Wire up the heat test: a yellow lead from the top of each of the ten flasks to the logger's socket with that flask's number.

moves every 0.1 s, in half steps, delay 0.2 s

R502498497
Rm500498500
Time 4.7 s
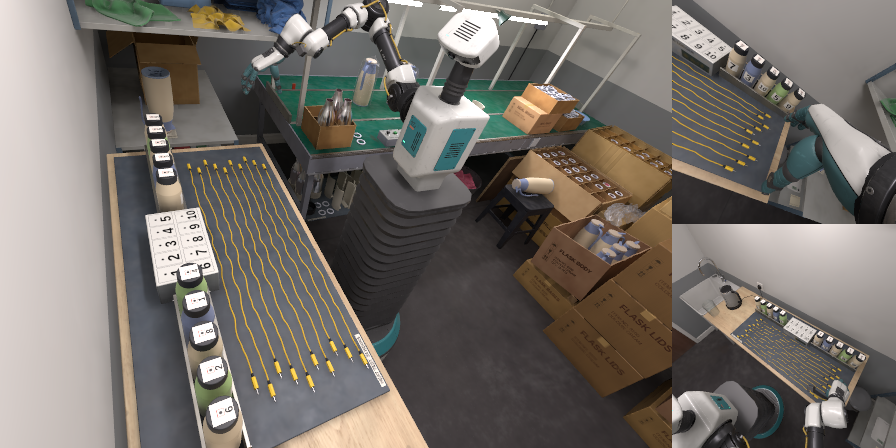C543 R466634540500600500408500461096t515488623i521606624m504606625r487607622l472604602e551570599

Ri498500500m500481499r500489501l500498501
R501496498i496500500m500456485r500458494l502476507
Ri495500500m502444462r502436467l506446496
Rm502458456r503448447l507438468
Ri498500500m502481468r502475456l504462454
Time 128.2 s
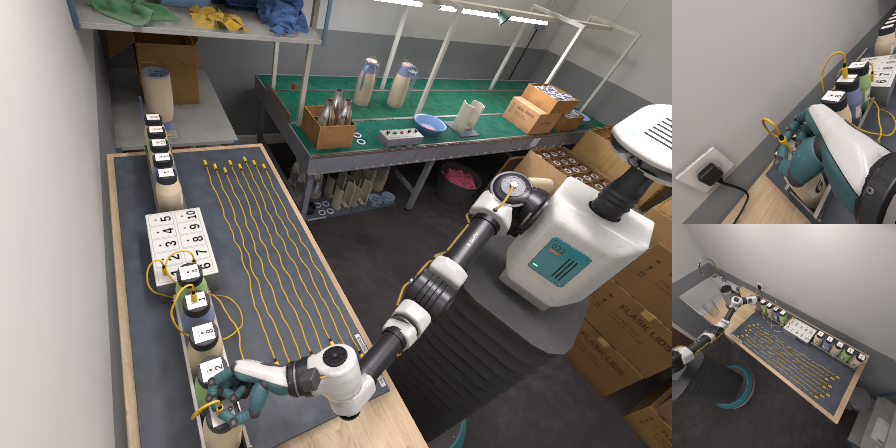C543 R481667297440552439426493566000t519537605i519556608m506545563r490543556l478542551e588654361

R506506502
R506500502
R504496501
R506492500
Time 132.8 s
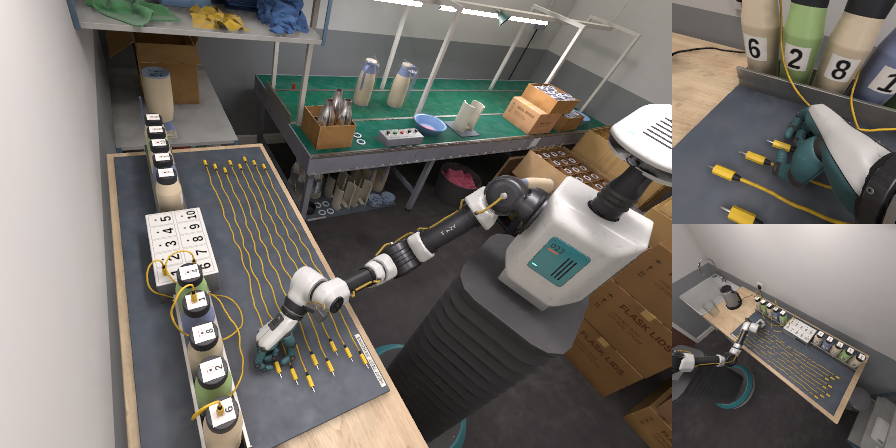C543 R507715338522587456410500456010t517530607i517565608m506544574r490540566l479539559e588681411

R507522503
R507522503
hold
Ri500499500
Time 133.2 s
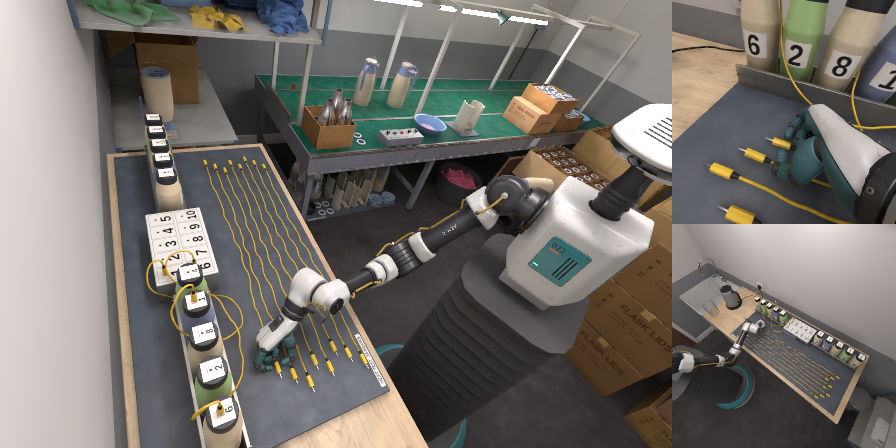C543 R507716338520587455410499457009t518530606i518565607m506544574r490540566l479539559e589681411

Ri500499501
Rt498499502
hold
Rt497498502
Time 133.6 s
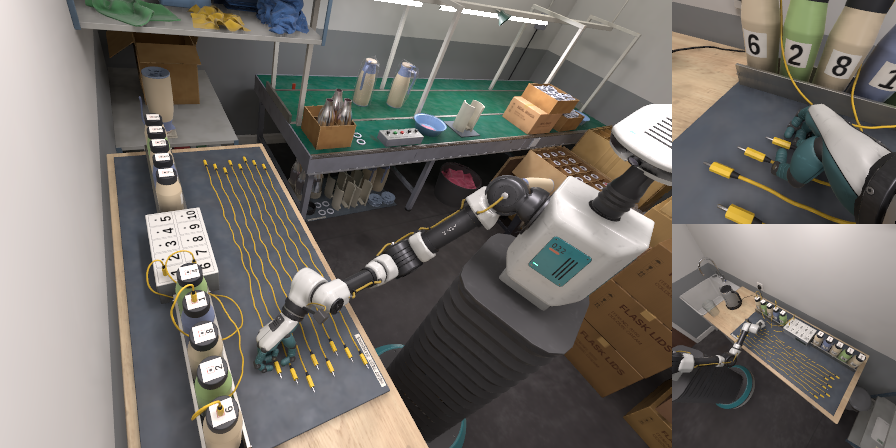C543 R507716338520587455410499456009t519530605i518565607m506544574r490540566l479539559e589681411

Ri499499501
Rt498504501i500495501
hold
hold
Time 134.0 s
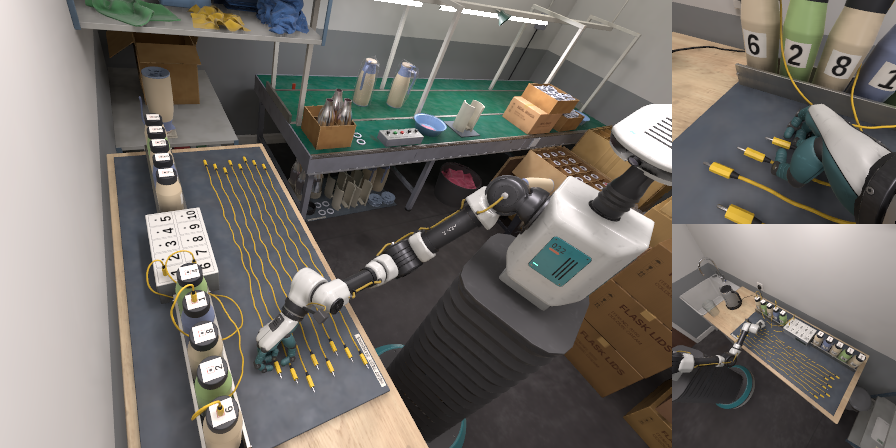C543 R507716338520587455410499457009t519530606i518564607m506544574r490540566l479539559e589681411

R506522500i500496501
Ri500496501
Rt498498501i500496501
Ri500500501
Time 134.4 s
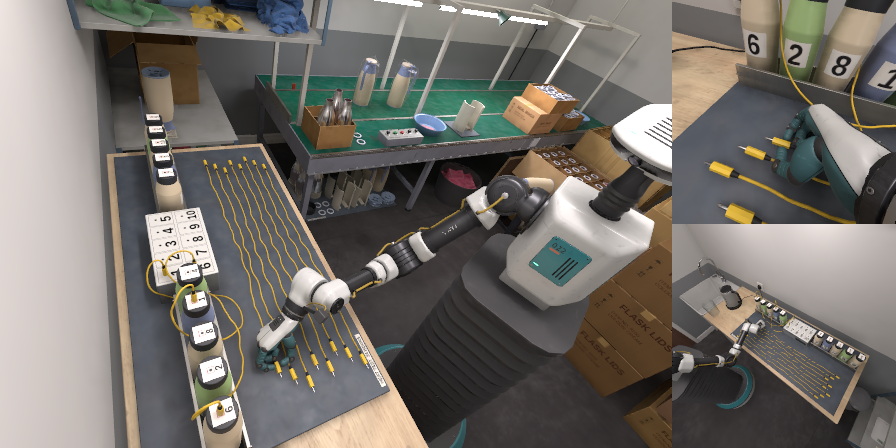C543 R507716339520587455410499457004t519533606i518560607m507544574r490540566l479539559e589682411

Rt499504498i501496498m500500499r500500499l500500499
Rt499510496i501492496m500500497r500500497l500500497
Rt500514494i502489494
Rm500500497r500500497
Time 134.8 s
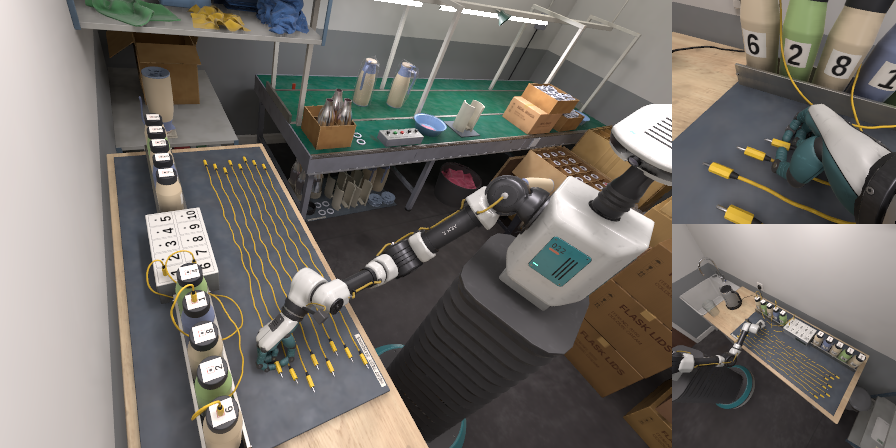C543 R507716338520587456410499457003t520533605i519557606m507544574r490540566l479539559e589681411

Ri502489495m500500497r500500497l501501498
Rm500500497l501501498
Rm500500497r500500497l501501498
R507514498t499513494i501488494m500500497r500500497l500500498
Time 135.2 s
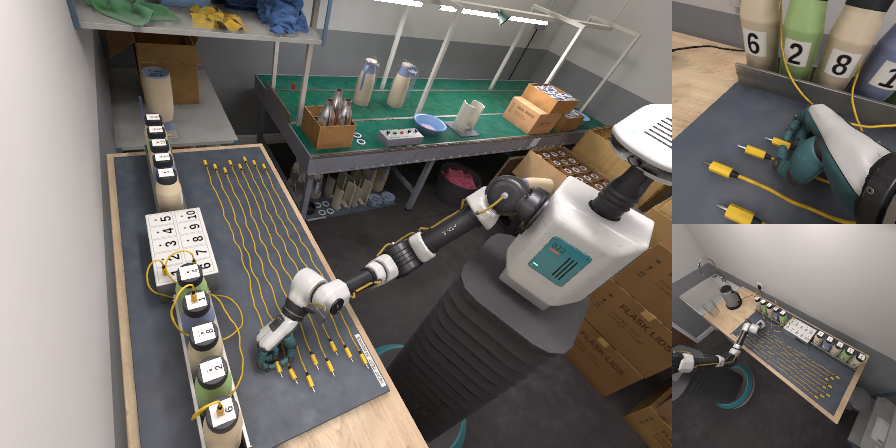C543 R507717339520587456410499457000t520535605i519556606m507544570r490540562l479540556e589682411

R505504498
R505494498m500500497r500501497l500500498
R504486500
R503468499500500500500
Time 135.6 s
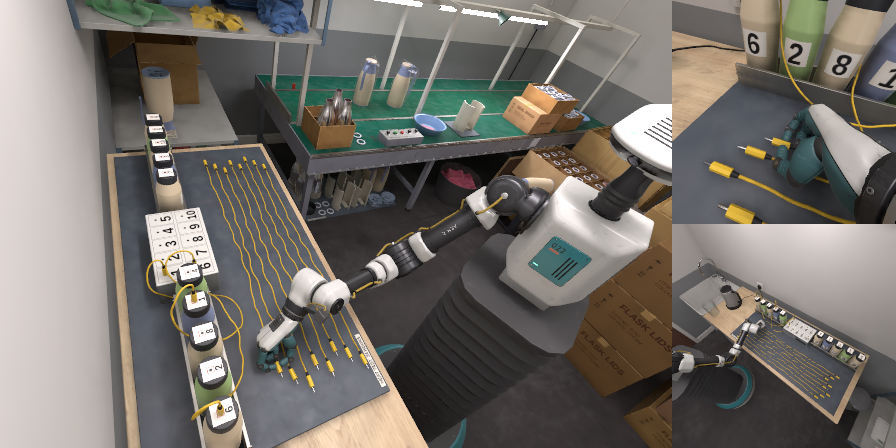C543 R507716338521587456410499457000t519535605i519556606m507544566r490540559l479540553e589682411

R501444498501500503500t500509496i502491496m500501498r499501499l500501499
R501434498504492512500t499506498i501494498l500501499
R503440499512482526500r500501499
R501448503516476538500t500506497r500502499
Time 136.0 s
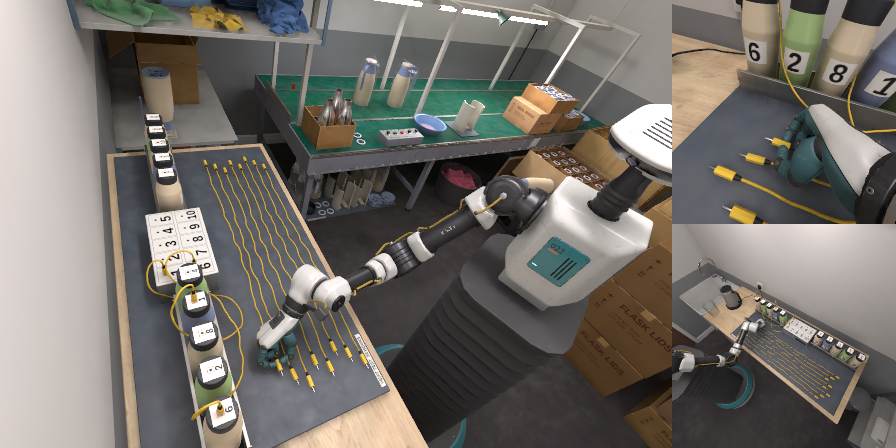C543 R507713338521587456410500457000t519536605i519556607m507544564r490541557l479540552e588681411

R498452506518472543500
R494456511519470546500
R490460515521470546500
R489462517519470546500
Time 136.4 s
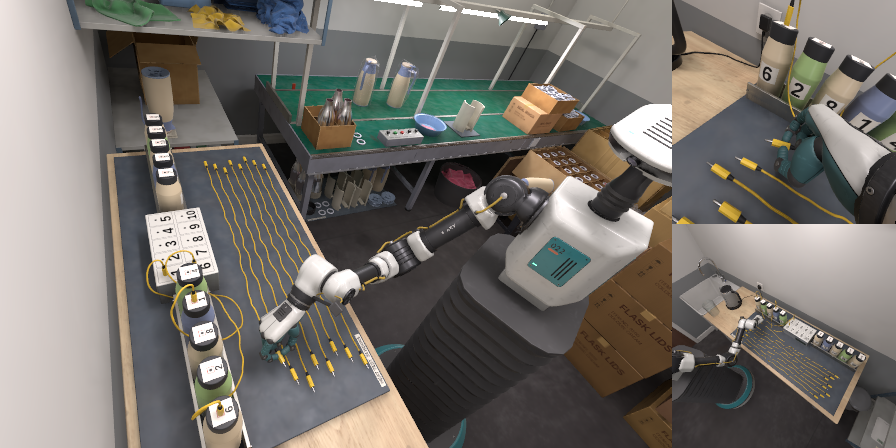C543 R506700339505594468420484443000t518535606i519556608m507545563r490543556l478541551e588681412

R487462519519470546500
R486464520520470544500
R485468522520472544500
R485470522519472546500
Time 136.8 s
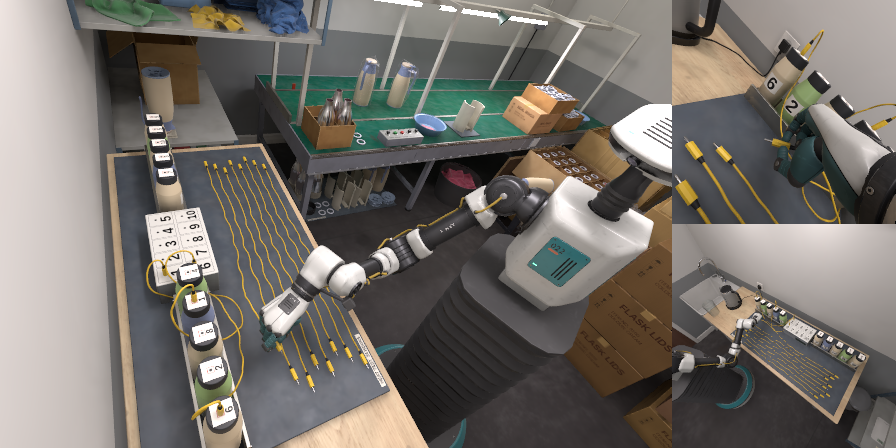C543 R502693343479596480442471424000t518535606i519556608m507545563r490543556l478541551e587681415

R485470524519470546500
R485468524519470546500
R484470526519470546500
R483472523519470546500
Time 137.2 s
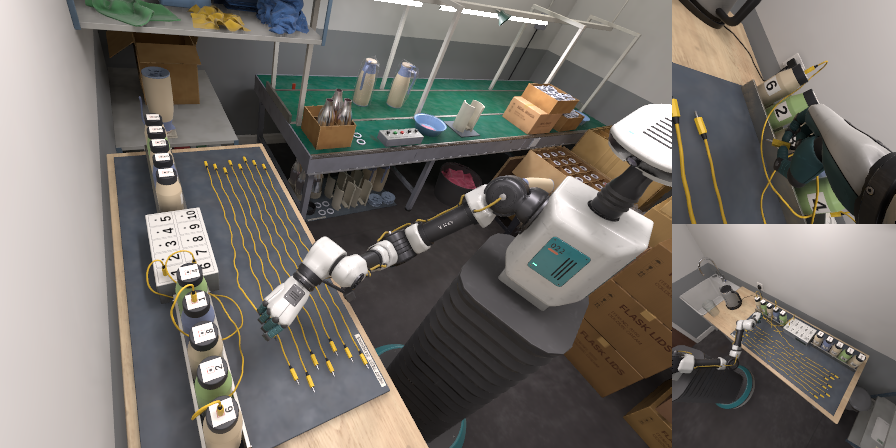C543 R497687348453587486469469410000t518535606i519556608m507545563r490543556l478541551e586680421

R483472523519470546500
R485472524519470546500
R484472526519470546500
R485474524519474541500
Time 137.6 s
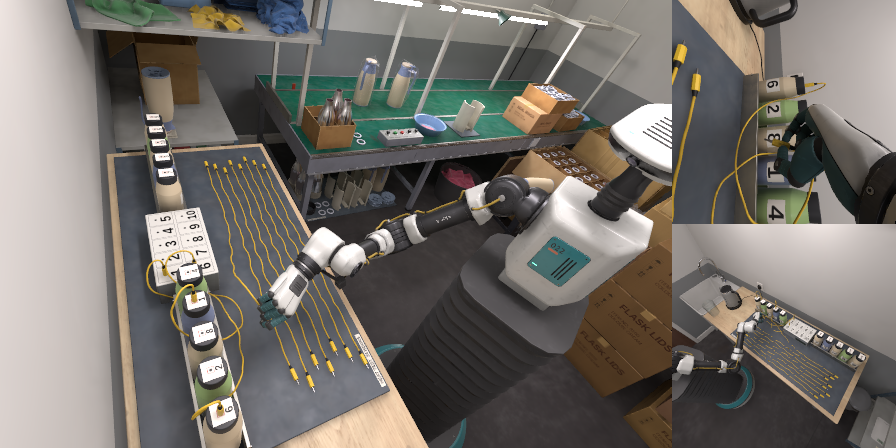C543 R492681353430570484499476403000t518535606i519556608m507545563r490543556l478541551e584677430

R486476520516476536500
R490480515512480530500
R493484514509486522500
R497490509506492513500
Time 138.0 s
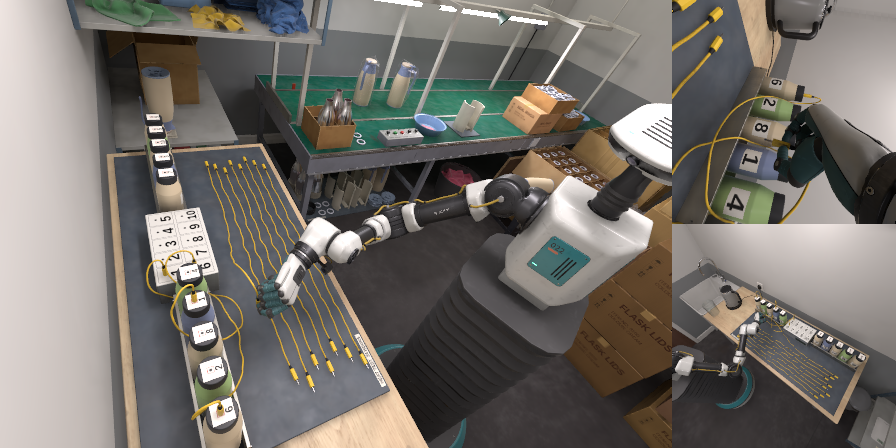C543 R488675358416549477522493403000t518535606i519556608m507545563r490543556l478541551e582671440

R499492504
hold
hold
hold
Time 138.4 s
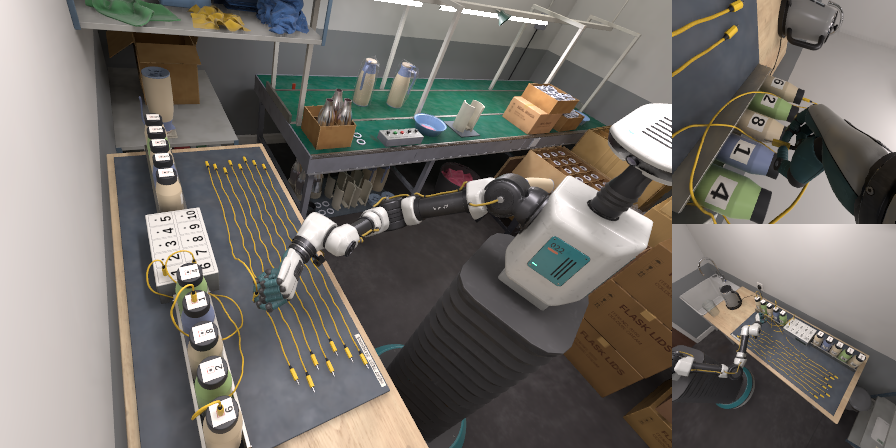C543 R487673360413541473530500405000t518535606i519556608m507545563r490543556l478541551e581668444

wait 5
B500499500
B500495499
B500489497
B499483495
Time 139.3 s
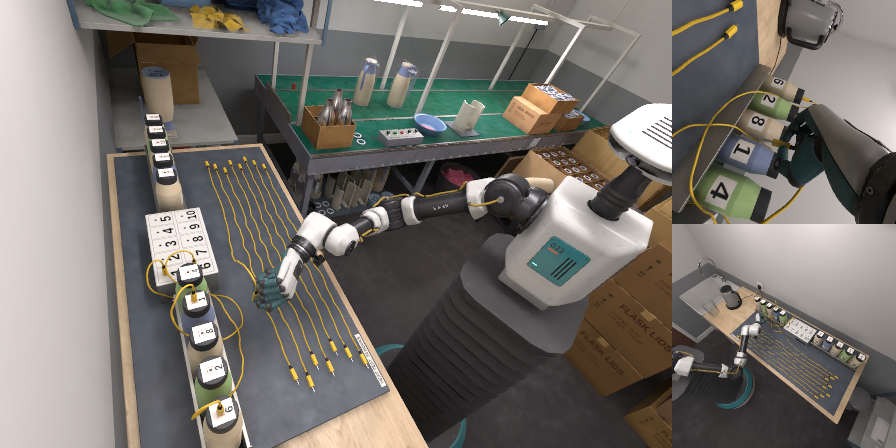C543 R486673360413541473530500404000t518535606i519556608m507545563r490543556l478541551e580668444

B499478493
B498473492
B498469490
B498465489
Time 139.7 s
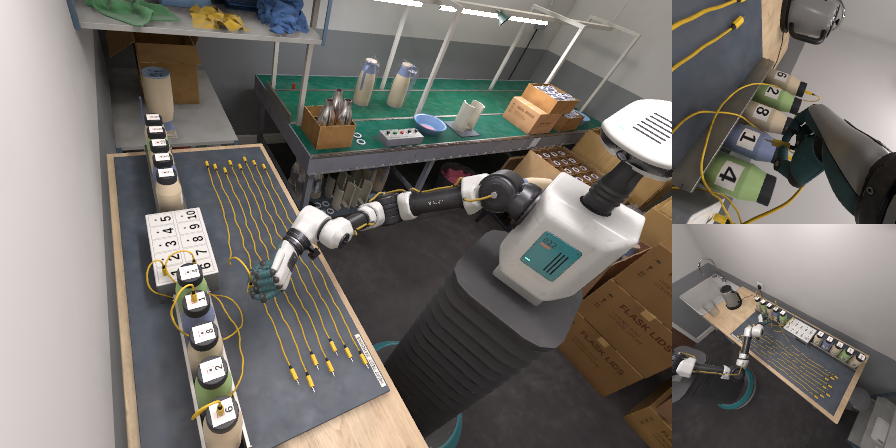C543 R481673367413541474528500404000t518535606i519556608m507545563r490543556l478541551e577668451

B498461488
B498458488
B498455487
B497453486
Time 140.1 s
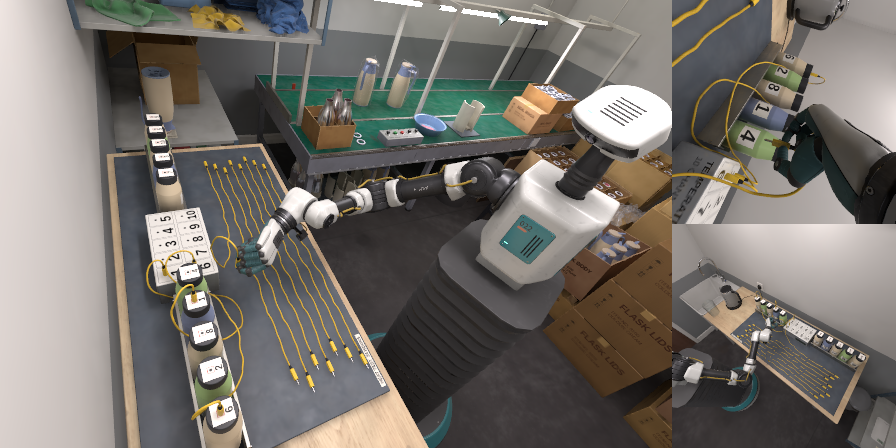C543 R471673385412541477525500403000t518535606i519556608m507545563r490543556l478541551e569668465

B497453485
B497452485
B497452486
B497453486
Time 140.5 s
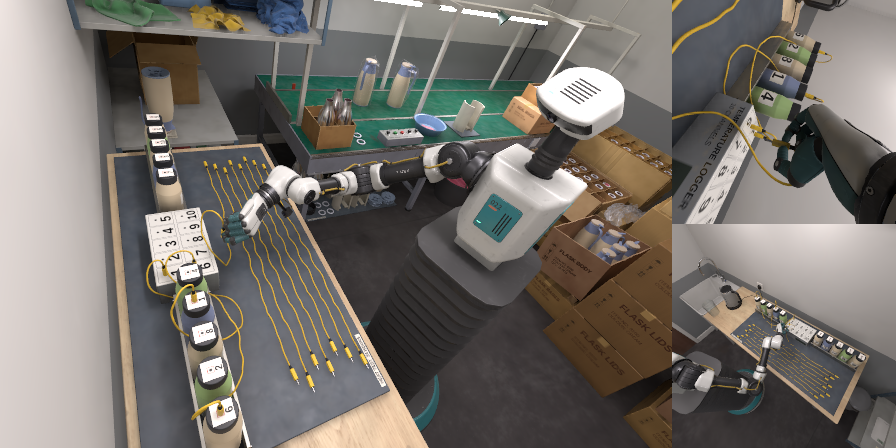C543 R457673409411541481521500402000t518535606i519556608m507545563r490543556l478541551e559668484

B498455487
B498457487
B498460488
B498463489
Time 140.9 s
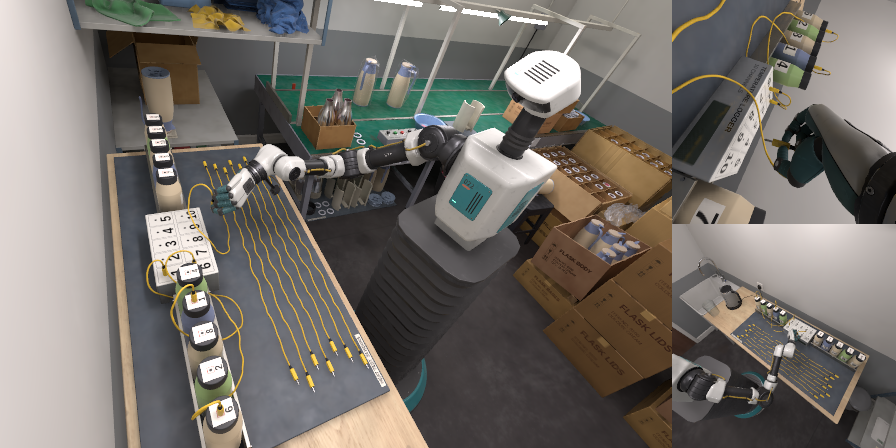C543 R446673431410541484517500401000t518535606i519556608m507545563r490543556l478541551e549668504

B498467490
B498472491
B499476493
B499481495
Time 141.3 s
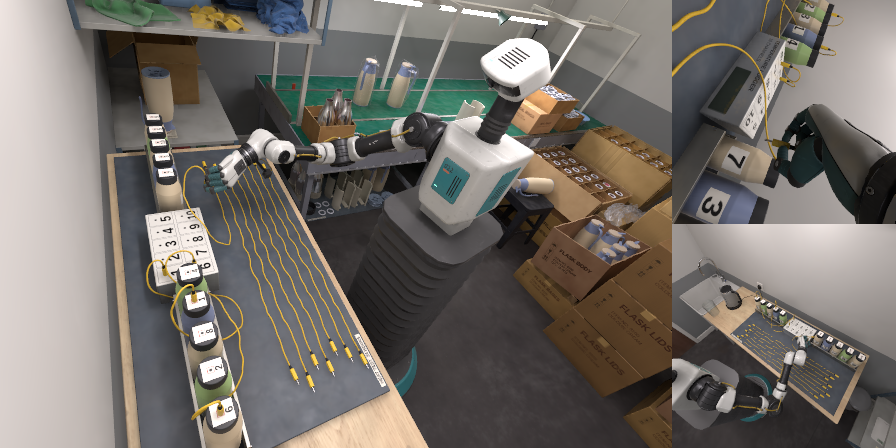C543 R436673451410541487514500401000t518535606i519556608m507545563r490543556l478541551e542668521

B499487496
B500493498
hold
hold
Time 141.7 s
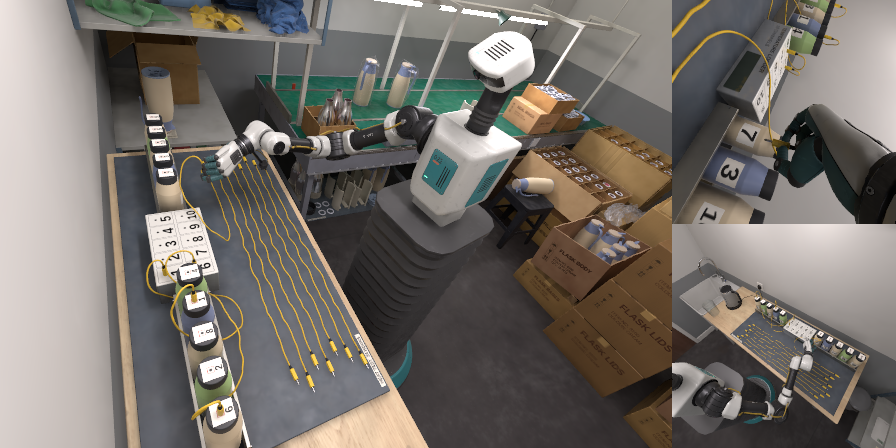C543 R431673464409541489512500401000t518535606i519556608m507545563r490543556l478541551e539669529

hold
hold
hold
hold
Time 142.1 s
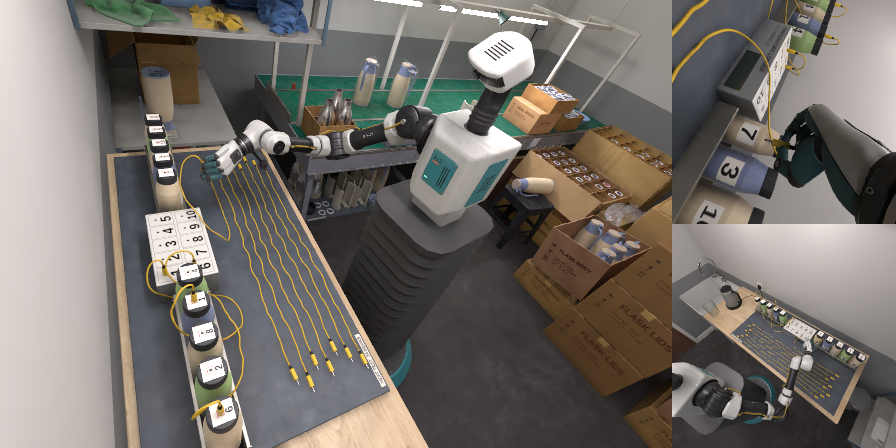C543 R431673464409541489512500401000t518535606i519556608m507545563r490543556l478541551e539668530

R502496498
Rt499506497i501494496
hold
hold
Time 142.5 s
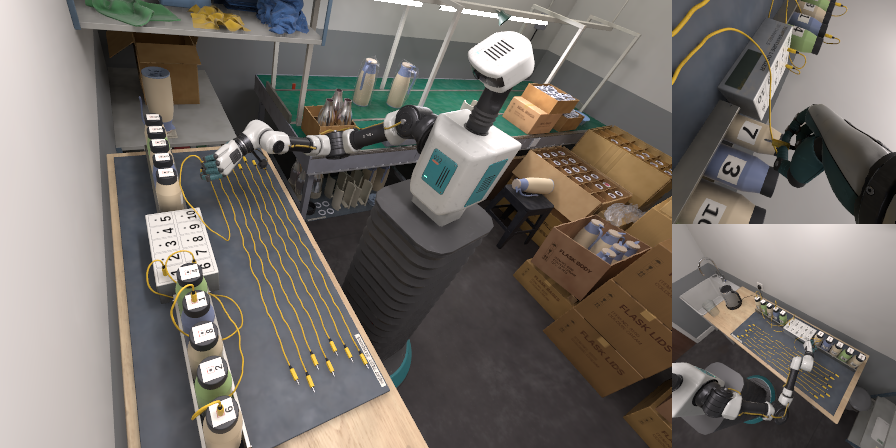C543 R431673464409541489511500401000t518535606i519556608m507545563r490543556l478541551e539668530

hold
hold
hold
hold
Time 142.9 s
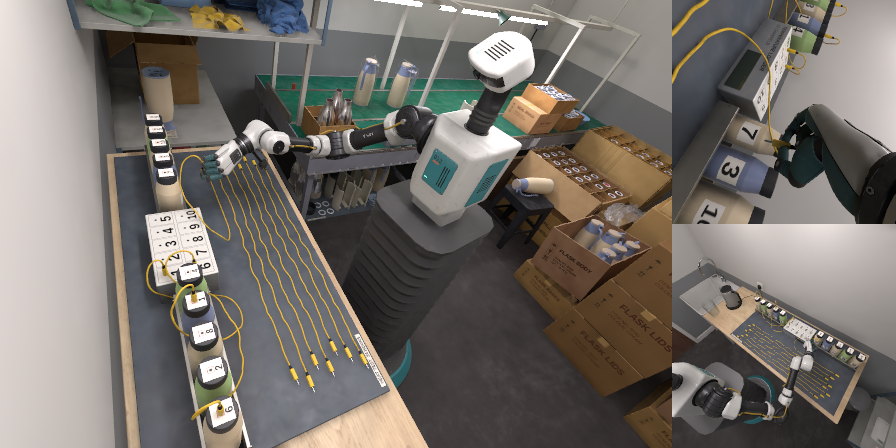C543 R431673464409541489512500401001t517535606i519556608m507545563r490543556l478541551e539668530

hold
hold
R504496476500498500500
R507498450500496500500
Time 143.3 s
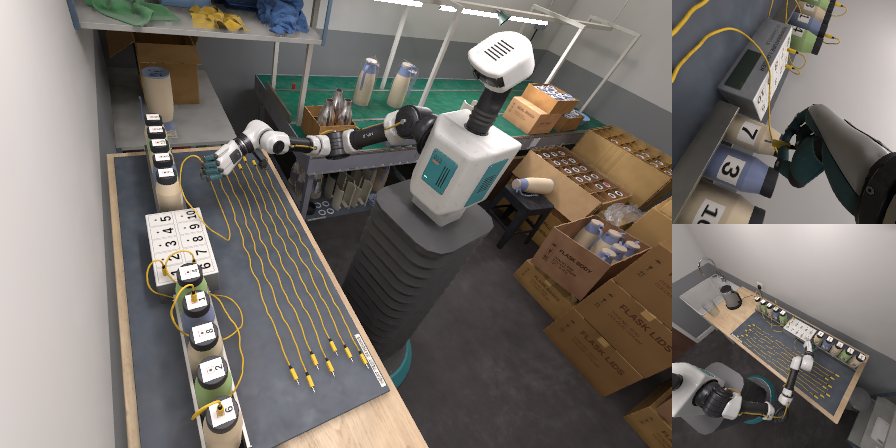C543 R431673464409541489512500401001t517535606i519556607m507545563r490543556l478541551e539668530

R508500416500492500500
R508500394500488500500
R509500376500486500500
R510500372500486500500
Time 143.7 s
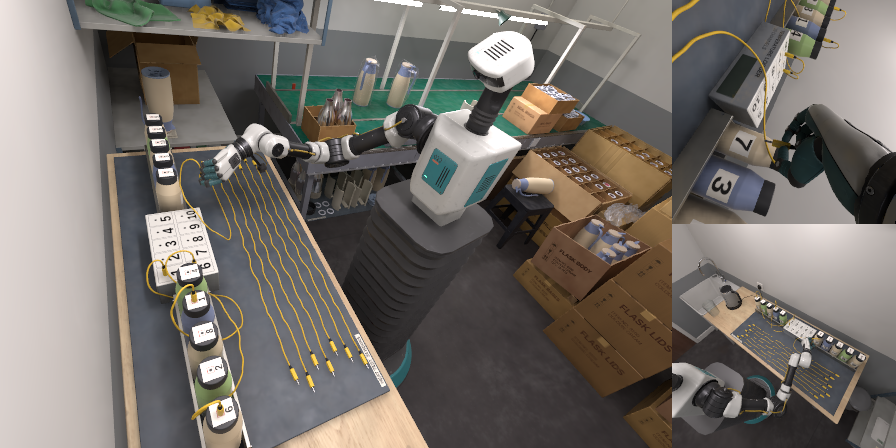C543 R431673458410541488513500401001t517535606i519556607m507545563r490543556l478541551e538673520

R511500368500484500500
R509500368500484500500
R505502369500484500500t500507497i501493497
R500504374500486500500t501508496i502492496
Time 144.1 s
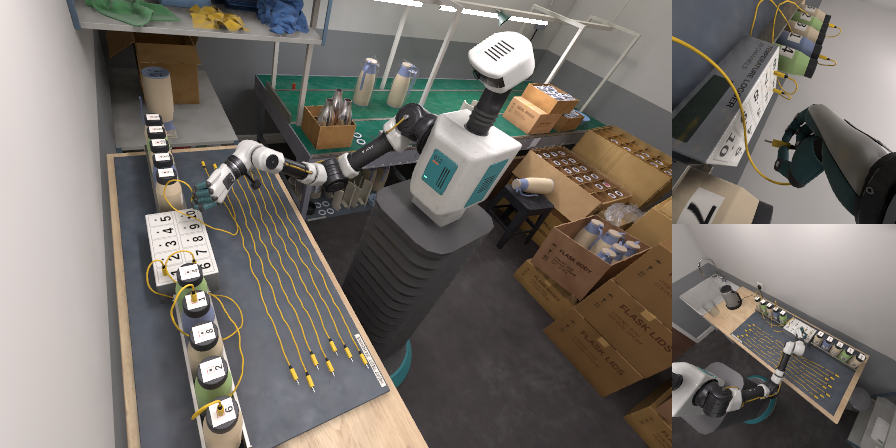C543 R433674428412541477525499403001t517535606i519556607m507545563r490543556l478541551e536678492

R484508392500488502500t501510495i502491495
R468512417500490502500t501511494i502490494
R462512449500494500500t501513493i501488493
R466508476t501514492i502487492
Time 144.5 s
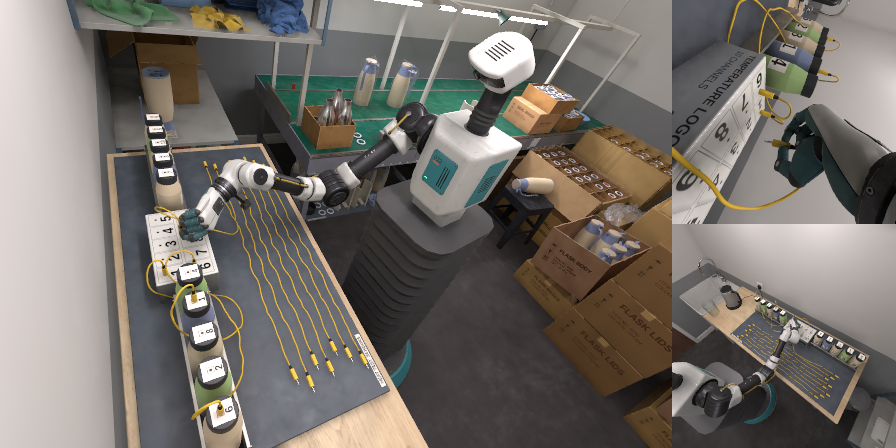C543 R432676402414541468535500406000t517535606i519556608m507545563r490543556l478541551e534672470

R481504495t502515492
R494498501t502511495i498491495
Rt502507497i500494497
hold
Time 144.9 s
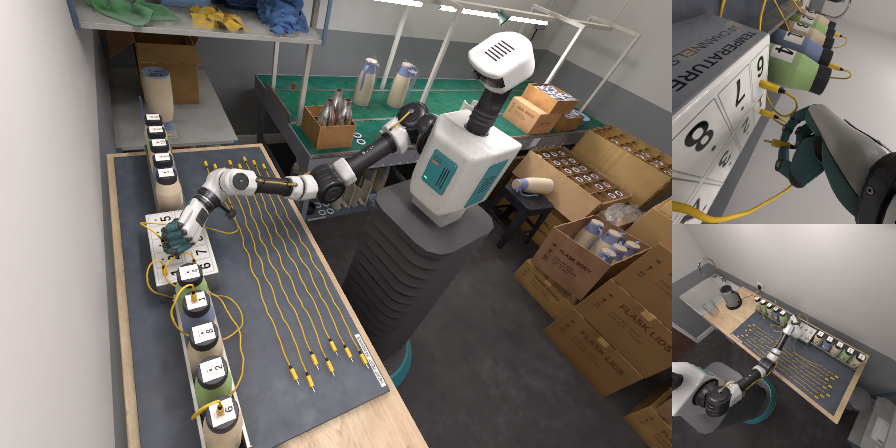C543 R425678394415541466537500407000t516535606i520555608m507545563r490543556l478541551e528664463

hold
Ri501493496
hold
hold
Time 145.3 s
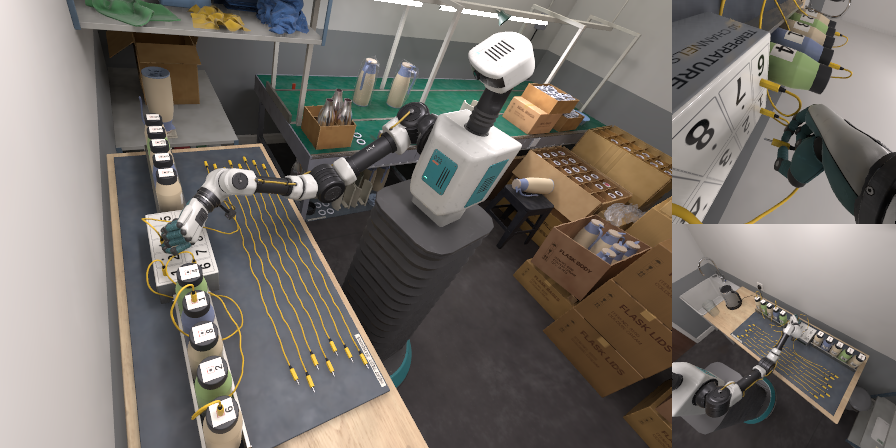C543 R425678394415541466537500407000t517535607i519556608m507545563r490543556l478541551e528663463

hold
R499514496496498501500
R493528491494498501500
R493530493494500499500
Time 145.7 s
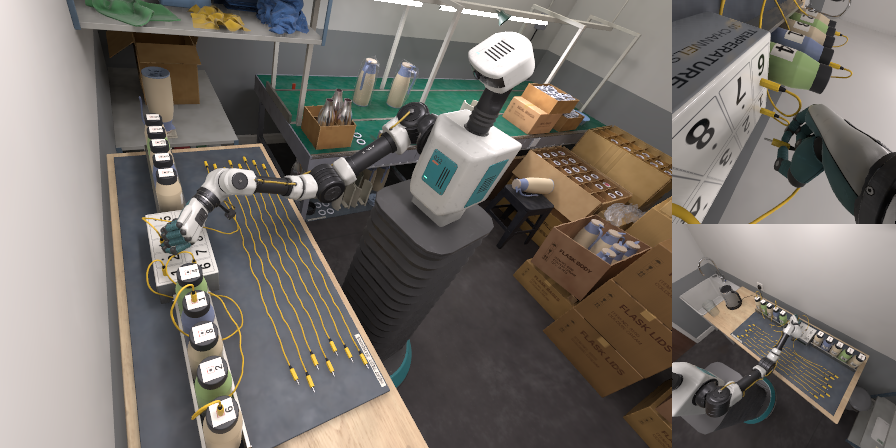C543 R424678395415541466537500407000t517535607i519556608m507545563r490543556l478541551e528663463

R498522498t501508496
R504518501
R504512501500500502500
R504508499
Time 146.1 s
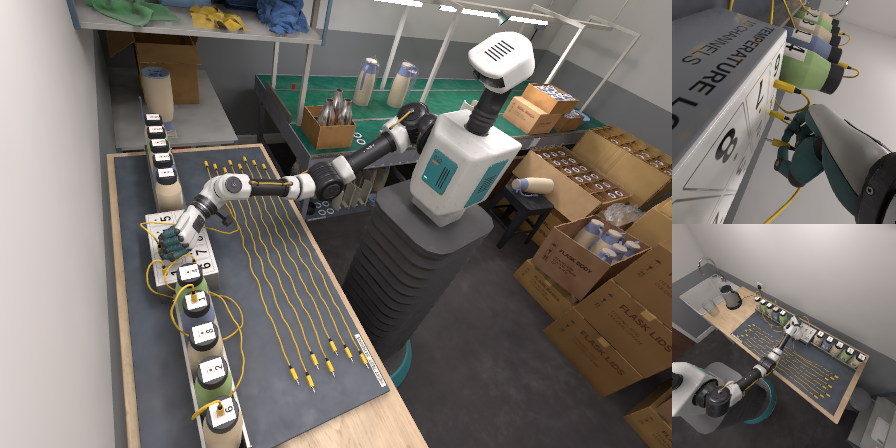C543 R423684393416540464538496407000t517535607i519556608m507545563r490543556l478541551e527662463

R504508499
R504508499t501509496i501492495
R504506501t502510495i502490494
Rt502512494i502489493
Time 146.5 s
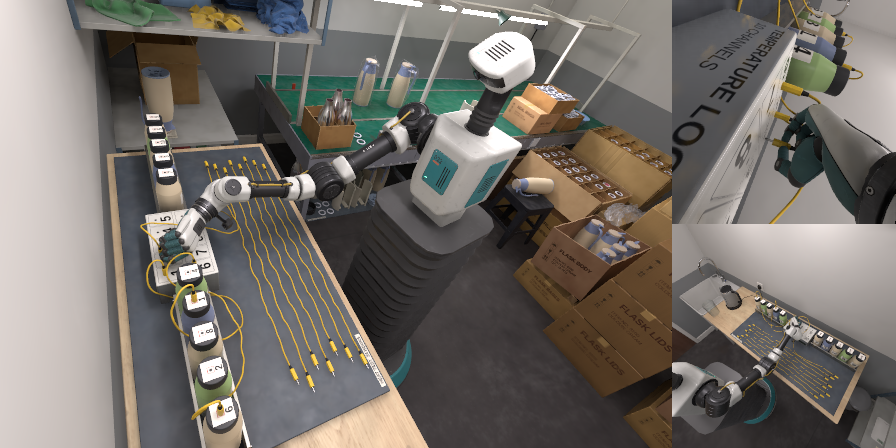C543 R423686393415539464538496407000t517535606i519556608m507545563r490543556l478541551e527662463

Rt502513493i502488492
Rt502514492i500486491
hold
hold
